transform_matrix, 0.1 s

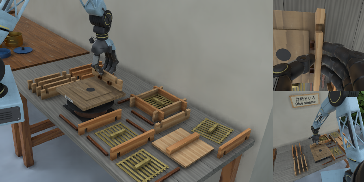R 620 246 191, 9 3 -100, 96 26 10, 9, tips 0 -18 175, 30 14 178, 0 14 178, -30 15 178. Base. Camera 79 -1117 847, 42 78 -46, 89 -44 6
matrix: -0.260 0.961 0.094 0.620 0.965 0.259 0.031 0.246 0.006 0.099 -0.995 0.191; gripper: 0.009; thumb: 0.000 -0.018 0.175; index: 0.030 0.014 0.178; middle: 0.000 0.014 0.178; ring: -0.030 0.015 0.178
base: 0.000 0.000 0.000

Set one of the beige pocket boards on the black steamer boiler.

matrix: -0.260 0.961 0.094 0.613 0.966 0.258 0.031 0.242 0.006 0.099 -0.995 0.184; gripper: 0.000; thumb: 0.000 -0.006 0.170; index: 0.030 0.008 0.176; middle: 0.000 0.008 0.176; ring: -0.030 0.008 0.176
